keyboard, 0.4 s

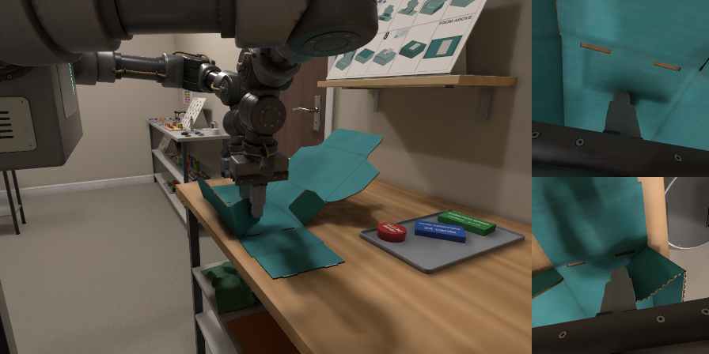R -18 243 637, -5 99 13, -92 0 -39, 0. L -52 281 793, 6 99 -13, 92 0 40, 0. Base. Camera 297, 0 26 97, 100 0 0

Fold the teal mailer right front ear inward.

R> a38 f9 w20 k5 l2
